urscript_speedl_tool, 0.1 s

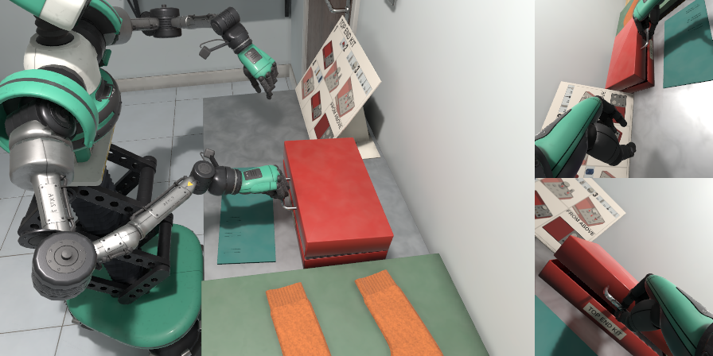R 12 755 699, 51 86 6, 83 -51 24, 0, tips 15 41 125, 17 52 125, 6 45 63, -10 43 56, -22 42 51. L -35 674 1035, 19 97 17, -66 0 75, 18, tips 15 -24 125, 15 -70 125, 6 -43 74, -10 -40 66, -21 -39 60. Base. Camera 836, -2 70 71, 100 3 0

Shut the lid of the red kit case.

speedl(in_tool([0.001, -0.009, 0.005, 0.00, 0.00, 0.00]), a=5) # right
rq_move(255) # right
set_thumb([0.000, 0.000, 0.000]) # right
set_index([0.000, 0.000, 0.000]) # right
set_middle([0.000, 0.000, 0.000]) # right
set_ring([0.000, 0.000, 0.000]) # right
set_little([0.000, 0.000, 0.000]) # right
speedl(in_tool([0.000, 0.000, 0.000, 0.00, 0.00, 0.00]), a=5) # left
rq_move(209) # left
set_thumb([0.000, 0.000, 0.000]) # left
set_index([0.000, 0.000, 0.000]) # left
set_middle([0.000, 0.000, 0.000]) # left
set_ring([0.000, 0.000, 0.000]) # left
set_little([0.000, 0.000, 0.000]) # left
set_base([0.000, 0.000, 0.00])
